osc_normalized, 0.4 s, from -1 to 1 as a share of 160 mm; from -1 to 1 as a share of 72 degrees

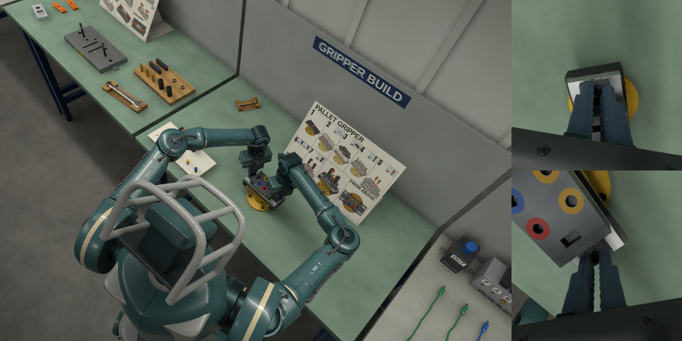R 527 -105 110, 0 0 -100, 74 -67 0, 8. L 577 30 108, 0 1 -100, 74 -67 -1, 9. Base. Camera -185 -212 1253, 55 17 -82, 44 -89 11

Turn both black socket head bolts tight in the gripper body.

[-0.005, 0.008, -0.001, -0.006, 0.002, -0.254, 0.99, 0.008, -0.004, -0.001, -0.004, 0.001, -0.262, 1.00, 0.000, 0.000, 0.000]
